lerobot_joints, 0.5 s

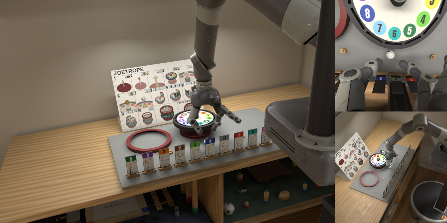R joints -53 47 -31 110 28 40 68, 514 226 853, 1 -4 -100, 16 -99 4, 41, tips 0 -33 176, 30 124 157, 0 31 178, -30 125 157. Torso joints 813. Base. Camera -548 529 1414, 91 -13 -40, -17 -98 -7
{"j1.pos": -53.1, "j2.pos": 47.4, "j3.pos": -31.2, "j4.pos": 109.7, "j5.pos": 27.7, "j6.pos": 39.7, "j7.pos": 68.4, "grip.pos": 27, "thumb_x.pos": 0.0, "thumb_y.pos": -33.2, "thumb_z.pos": 175.6, "index_x.pos": 30.3, "index_y.pos": 124.4, "index_z.pos": 156.8, "middle_x.pos": 0.0, "middle_y.pos": 30.7, "middle_z.pos": 178.1, "ring_x.pos": -30.3, "ring_y.pos": 124.6, "ring_z.pos": 157.2, "t1.pos": 812.6, "forward.pos": 0.0, "left.pos": 0.0, "turn_left.pos": 0.0}

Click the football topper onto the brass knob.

{"j1.pos": -52.0, "j2.pos": 49.1, "j3.pos": -29.8, "j4.pos": 109.3, "j5.pos": 29.4, "j6.pos": 37.7, "j7.pos": 67.9, "grip.pos": 27, "thumb_x.pos": 0.0, "thumb_y.pos": -33.0, "thumb_z.pos": 175.7, "index_x.pos": 30.3, "index_y.pos": 124.5, "index_z.pos": 156.7, "middle_x.pos": 0.0, "middle_y.pos": 30.4, "middle_z.pos": 177.6, "ring_x.pos": -30.3, "ring_y.pos": 124.5, "ring_z.pos": 157.3, "t1.pos": 812.7, "forward.pos": -0.1, "left.pos": 0.0, "turn_left.pos": 0.0}
